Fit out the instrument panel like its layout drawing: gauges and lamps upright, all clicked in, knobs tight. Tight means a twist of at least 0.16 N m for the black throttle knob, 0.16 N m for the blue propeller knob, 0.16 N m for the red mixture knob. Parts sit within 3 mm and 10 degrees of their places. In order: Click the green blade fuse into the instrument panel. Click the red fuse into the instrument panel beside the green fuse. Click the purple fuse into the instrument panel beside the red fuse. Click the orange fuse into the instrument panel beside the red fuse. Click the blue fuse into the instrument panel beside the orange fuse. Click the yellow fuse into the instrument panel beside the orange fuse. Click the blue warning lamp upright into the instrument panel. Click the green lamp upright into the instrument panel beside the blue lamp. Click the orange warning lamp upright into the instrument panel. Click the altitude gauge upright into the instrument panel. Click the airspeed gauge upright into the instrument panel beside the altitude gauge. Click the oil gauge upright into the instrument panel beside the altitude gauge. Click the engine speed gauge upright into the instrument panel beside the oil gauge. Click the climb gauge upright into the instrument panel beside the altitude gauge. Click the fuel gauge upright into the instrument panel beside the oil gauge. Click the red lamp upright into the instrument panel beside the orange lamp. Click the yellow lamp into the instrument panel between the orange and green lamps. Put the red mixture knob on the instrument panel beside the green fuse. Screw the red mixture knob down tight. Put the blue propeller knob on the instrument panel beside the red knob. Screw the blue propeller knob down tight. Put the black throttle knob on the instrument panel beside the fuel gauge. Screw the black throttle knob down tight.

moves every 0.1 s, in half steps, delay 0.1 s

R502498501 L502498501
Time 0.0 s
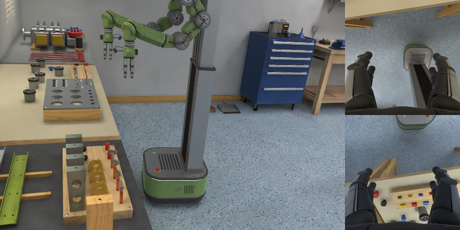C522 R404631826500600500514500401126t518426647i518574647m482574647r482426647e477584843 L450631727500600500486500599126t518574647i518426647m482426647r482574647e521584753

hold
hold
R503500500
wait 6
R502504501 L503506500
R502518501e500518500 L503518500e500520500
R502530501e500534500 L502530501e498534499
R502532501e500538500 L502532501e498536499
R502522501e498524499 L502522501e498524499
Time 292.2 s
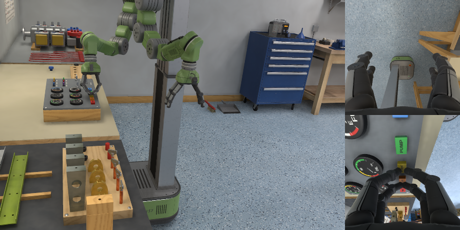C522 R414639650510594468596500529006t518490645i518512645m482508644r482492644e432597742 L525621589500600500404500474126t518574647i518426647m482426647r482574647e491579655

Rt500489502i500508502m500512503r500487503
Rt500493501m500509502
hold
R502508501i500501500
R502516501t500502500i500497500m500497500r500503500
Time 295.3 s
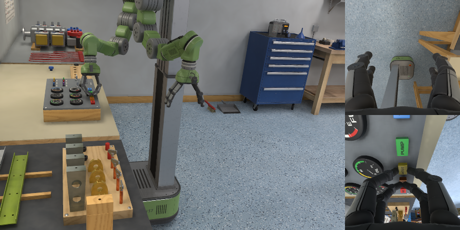C522 R413640650510594467596500529018t518484646i518518647m482507646r482493646e432597742 L525621589500600500404500474126t518574647i518426647m482426647r482574647e491579655

Rt500496500i500503499m500506500r500494500
Ri500504500m500511501r500490501
Rt500499500i500503500r500491501
Rt500500501i500500501m500507501r500494501
Ri500498501r500497501
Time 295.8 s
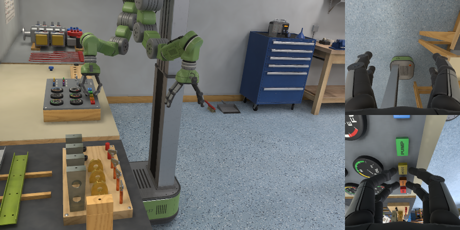C522 R413640650510594467596500529025t518481646i518521646m482518646r482483646e432597742 L525621589500600500404500474126t518574647i518426647m482426647r482574647e491579655

R500498503i500498500
R500494503r500499500
R500490503r500499500
R500482503
R499472504t500497500i500503500m500503500r500497500
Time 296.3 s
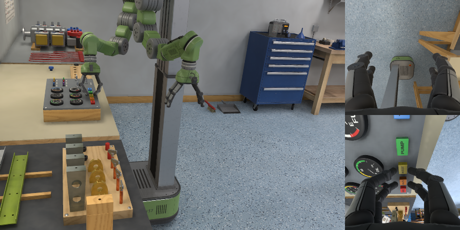C522 R413639650510594467596500529023t518481647i518519646m482519646r482481647e432596742 L525621589500600500404500474126t518574647i518426647m482426647r482574647e491579655

R489462519t500492500i500508500m500508500r500492500
R477456538502498501500
R461464558504496501500
R449476574504496501500
R441486585506496502500m500501500r500499500
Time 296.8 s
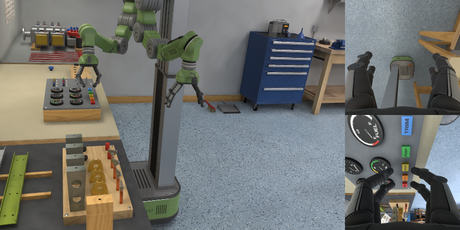C522 R407630659510594469595500530038t518473647i518527646m482527647r482473647e430597747 L525621589500600500404500474126t518574647i518426647m482426647r482574647e491579655

R437492590506494502500
R437496590506494502500
R436498592506496502500
R436500592507496500500
R436500592507494500500
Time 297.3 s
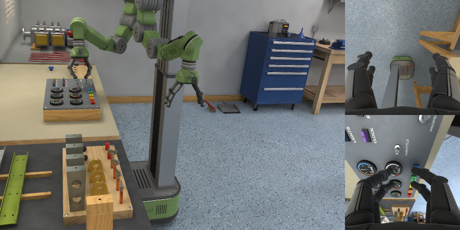C522 R388628686510596473594500535038t518473647i518527646m482527647r482473647e427598758 L525621589500600500404500474126t518574647i518426647m482426647r482574647e491579655

R436500592506494502500
R436500592506496502500
R436500595506496502500
R436502595506494502500
R441502595505494504500
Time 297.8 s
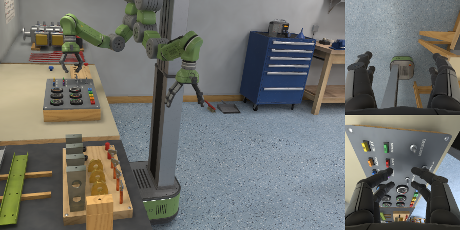C522 R372628708510597477592500539038t518473647i518527646m482527647r482473647e423596766 L525621589500600500404500474126t518574647i518426647m482426647r482574647e491579655

R444500598506496505500
R449500601508496503500
R455500603506496502500
R461500605506496502500
R466500609506494502500
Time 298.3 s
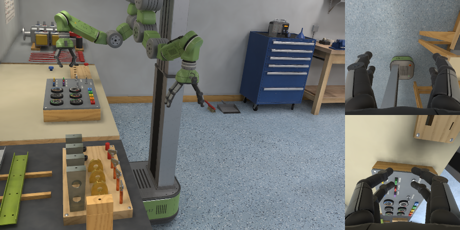C522 R357628738509598482590500543038t518473647i518527646m482527647r482473647e420592773 L525621589500600500404500474126t518574647i518426647m482426647r482574647e491579655

R471500608505494504500
R477500610505496504500
R482498610506496502500
R486500611506494502500
R492500613508494503500
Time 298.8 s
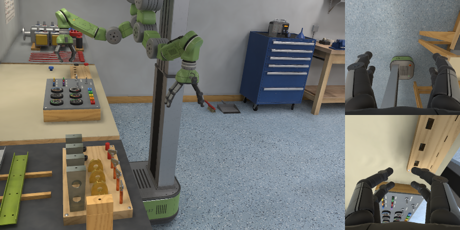C522 R351628764508599486588500547038t518473647i518527646m482527647r482473647e420587781 L525621589500600500404500474126t518574647i518426647m482426647r482574647e491579655

R499500613508496503500
R503500611505496504500
R508500612505496504500
R512500613506496502500
R513500611506494502500
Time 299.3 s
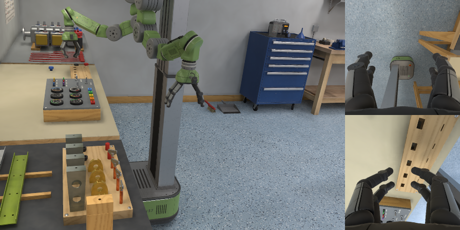C522 R351628795505599490586501551038t518473647i518527646m482527647r482473647e422585788 L525621589500600500404500474126t518574647i518426647m482426647r482574647e491579655

R515500609506494502500
R515500609506496502500
R515500612505496504500
R516500611505494504500
R515506609506496502500
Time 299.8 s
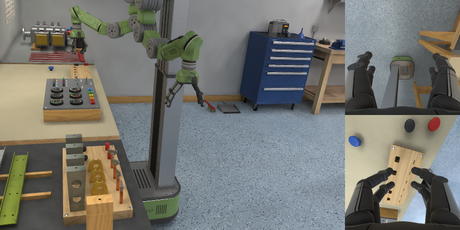C522 R356628828503600494583501555038t518473647i518527646m482527647r482473647e420583796 L525621589500600500404500474126t518574647i518426647m482426647r482574647e491579655

R513514608506496502500
R514528604506494505500
R512544593506494505500
R509556566
R506560539505498504500
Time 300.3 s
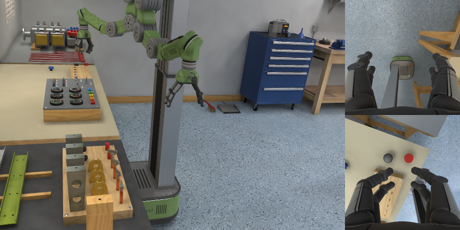C522 R359636852501600498581500559038t518473647i518527646m482527647r482473647e417585806 L525621589500600500404500474126t518574647i518426647m482426647r482574647e491579655

R501550518505498504500
R501536506
R500522500
R501512498
R500506500
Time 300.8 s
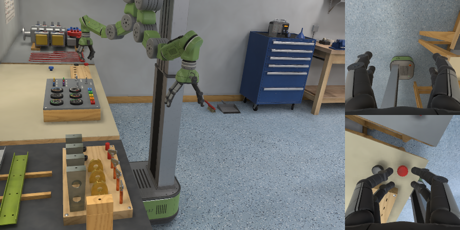C522 R359647855500600500580500559038t518473647i518527646m482527647r482473647e418588806 L525621589500600500404500474126t518574647i518426647m482426647r482574647e491579655

hold
hold
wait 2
R501500498
hold
R501500498
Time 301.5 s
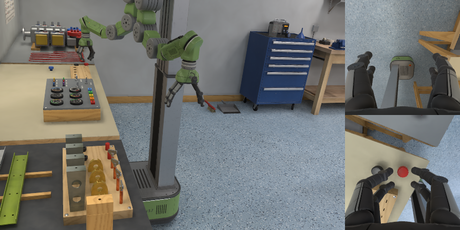C522 R359647855500600500580500559038t518473647i518527646m482527647r482473647e418588806 L525621589500600500404500474126t518574647i518426647m482426647r482574647e491579655

hold
hold
hold
R500514500t500505500i500495500m500495500r500505500
R502526501
R502526501t500505500m500495500r500505500
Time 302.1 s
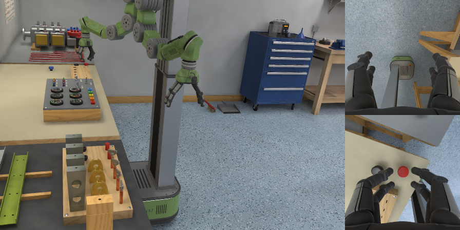C522 R359650855500600500580500559031t518476647i518524646m482524647r482476647e418589806 L525621589500600500404500474126t518574647i518426647m482426647r482574647e491579655

R502520501t500503499i500497499m500496499r500504499
R500518500t500507498i500491497m500491497r500510497
R502520501t500502500i500498500m500498500r500502500
R502516501t500504499i500494499m500494499r500506499
R503510500t500497501i500503502m500504502r500496502
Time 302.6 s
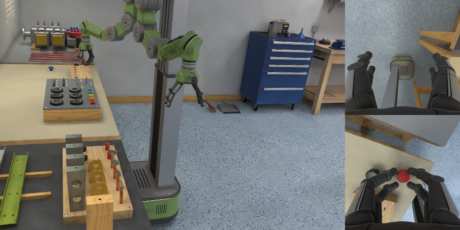C522 R359655855500600500580500559020t518482646i518518645m482518645r482483646e418591806 L525621589500600500404500474126t518574647i518426647m482426647r482574647e491579655

Rr500496501
R500500500
Rt500502500i500498500m500497500r500503500
Rt500504500i500495500m500495500r500505500
R502500501t500504500m500495500r500505500
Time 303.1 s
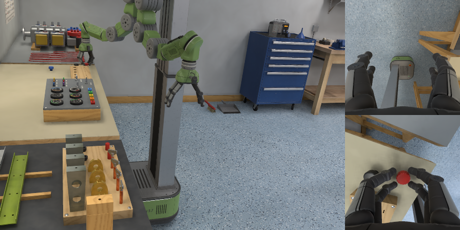C522 R359656855500600500580500559020t518482646i518518646m482518647r482483647e418591806 L525621589500600500404500474126t518574647i518426647m482426647r482574647e491579655

Rt500504500i500495500m500495500r500505500
Rt500504500i500495500m500495500r500505500
Rt500504500i500495500m500495500r500505500
Rt500504500i500495500m500495500r500505500
Rt500501500i500497499m500497499r500503499
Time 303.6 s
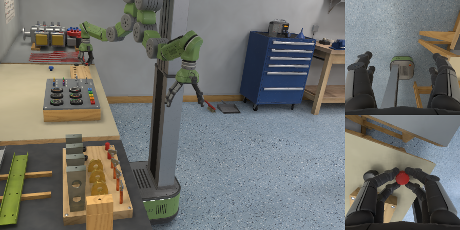C522 R360656855500600500580500559009t518487647i518512647m482512647r482488647e418591806 L525621589500600500404500474126t518574647i518426647m482426647r482574647e491579655

Rt500505498i500491496m500491496r500509496
Rt500509496i500485493m500485493r500515493
Rt500510495i500484492m500485492r500516492
Ri500486493m500487494
hold
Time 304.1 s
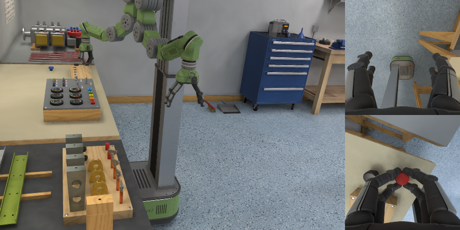C522 R360656855500600500580500559001t519491645i518508645m482507644r482491646e418591806 L525621589500600500404500474126t518574647i518426647m482426647r482574647e491579655

Rt499507497i500487494m500488495r500515493
hold
hold
R500492500
R500482500500498500500
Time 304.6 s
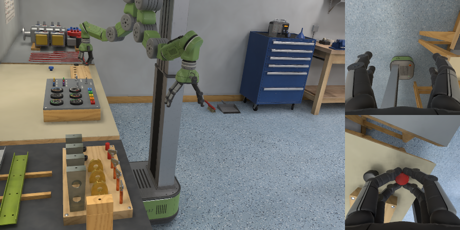C522 R360656855500600500580500559000t519492645i518508645m482507645r482491646e418591806 L525621589500600500404500474126t518574647i518426647m482426647r482574647e491579655

R501460498500492500500
R502440494500486500500
R499424484500478500500
R497416473500474500500
R496416455500472497500
